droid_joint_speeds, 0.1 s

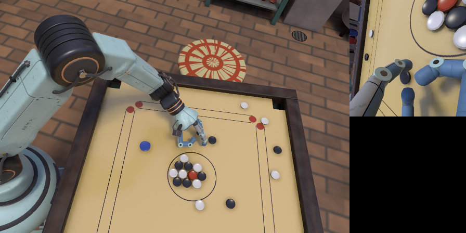R joints -22 28 107 -88 55 -40, 569 25 42, 54 -62 -57, -38 43 -82, 10, tips 0 0 147, 17 9 109, -16 10 108. Torso joints 61. Base. Camera 348 -272 800, 16 47 -87, 98 -18 8

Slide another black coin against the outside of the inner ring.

[-0.01, 0.32, -0.61, 0.21, 0.02, -0.36, 0.93, 0.000, 0.000, 0.000, 0.000, 0.000, 0.000, 0.000, 0.000, 0.000, 0.000, 0.000, 0.000, 0.00]
